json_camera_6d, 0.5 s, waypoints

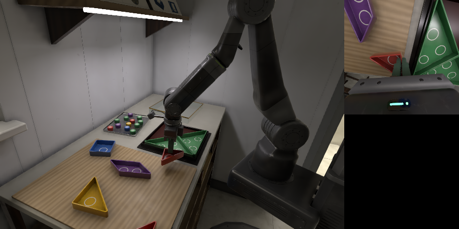R -6 146 811, -6 91 42, 14 -41 90, 3. Base. Camera 548, 6 -91 -42
{"arm": {"position": [-0.006, 0.146, 0.811], "rotation": [-0.989, -0.108, 0.101, 0.137, -0.407, 0.903], "gripper": 0.003}, "base": [0.000, 0.000, 0.000]}

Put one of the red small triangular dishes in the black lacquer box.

{"arm": {"position": [0.028, 0.092, 0.870], "rotation": [-0.861, 0.174, -0.479, -0.507, -0.387, 0.770], "gripper": 0.000}, "base": [0.000, 0.000, 0.000]}
